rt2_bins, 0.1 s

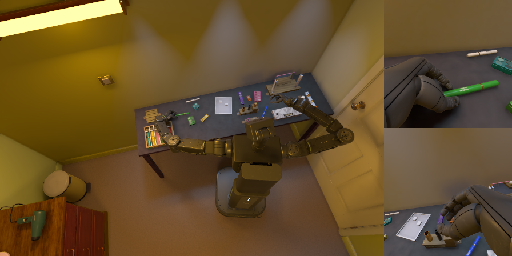R 450 -139 267, 0 82 -58, 100 0 0, 14, tips 13 26 104, 20 52 105, 5 52 106, -9 33 56, -18 33 50. L 469 563 11, 18 -70 -69, -97 -24 0, 7, tips 14 -25 105, 13 -53 106, 6 -36 62, -8 -34 56, -18 -33 50. Base. Camera -444 238 1586, 45 11 -89, 7 -99 -8

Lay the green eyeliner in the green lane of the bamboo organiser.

0 128 128 128 128 128 128 211 128 128 128 128 128 128 128 128 128 128 128 128 128 128 128 128 128 128 128 128 128 255 128 127 128 128 129 128 128 128 128 128 128 128 128 128 128 128 128 128
